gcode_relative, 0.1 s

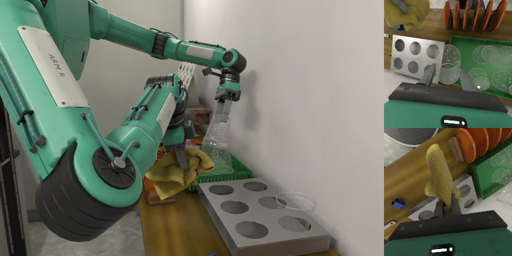R 410 -54 175, 24 27 -93, 16 94 31, 13. L 555 186 236, -26 -32 -91, -13 95 -29, 58. Base. Camera 347 -817 452, 11 97 -23, 99 -11 0

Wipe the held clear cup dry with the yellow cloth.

T1 G91 G1 X-1.2 Y4.0 Z7.5 A3.1 B-1.8 C-2.2 S7.8
T2 G91 G1 X-8.1 Y-1.2 Z1.3 A-3.1 B2.8 C0.1 S56.2
